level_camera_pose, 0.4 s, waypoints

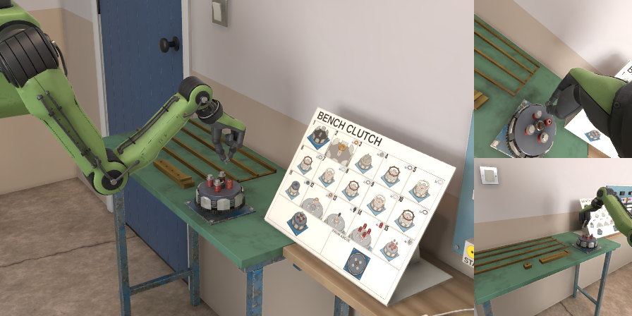R -22 701 1648, 0 100 1, 81 0 59, 1, tips 15 36 124, 16 58 125, 7 46 63, -10 43 56. Base. Camera 844, 0 40 92, 100 -1 0
R495675662500600501581500559001t500500500i500500500m500500500r500500500 B500500500

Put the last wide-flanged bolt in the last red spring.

R495675663500600500581500558000t501509497i502490497 B500500467
